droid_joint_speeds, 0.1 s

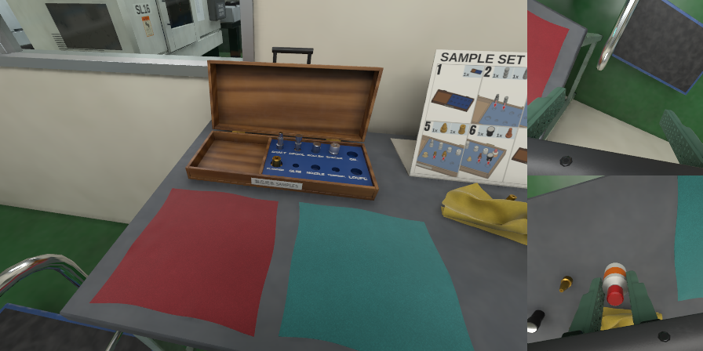R joints 104 97 -41 130 -71 108 -127, 327 -434 131, 3 -1 -100, 27 96 0, 27. L joints 15 127 40 96 126 -99 29, 461 381 249, 0 0 -100, 0 100 0, 110. Torso joints 263. Base. Head -5 40. Camera 242 -7 372, 76 -7 -64, -9 -100 0

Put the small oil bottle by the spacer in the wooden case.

[0.05, -1.07, 0.11, -0.41, -0.40, 0.53, 0.45, 0.79, 0.00, 0.00, 0.00, 0.00, 0.00, 0.00, 0.00, 0.00, 0.000, 0.000, 0.000, 0.00, 0.00, 0.00]
